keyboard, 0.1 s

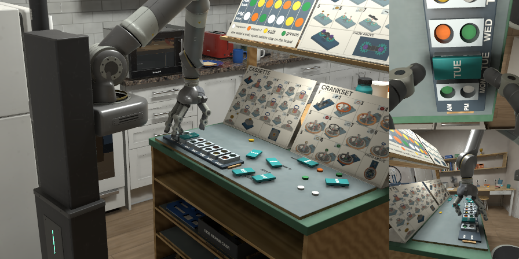R -13 615 1866, 0 100 0, -87 0 -50, 75, tips 0 -49 175, 30 96 175, 0 49 178, -30 97 175. Base. Camera 702, 0 32 95, 100 0 0

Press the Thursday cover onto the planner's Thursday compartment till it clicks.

> d13 s7 e8 z13 index 0 2 -2 ring 0 2 -2
